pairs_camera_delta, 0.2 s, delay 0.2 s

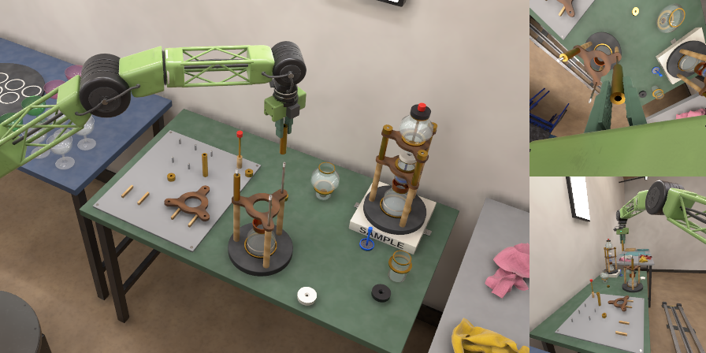R 53 -119 1756, -2 71 70, 79 -42 44, 19. Base. Camera 1556, 4 -72 -69

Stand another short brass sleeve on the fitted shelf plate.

position x=+0 y=+9 z=+8 rotation rx=+0.0 ry=+0.1 rz=-0.2 grip=-8 | base forward=+0 left=+0 turn_left=+0.0
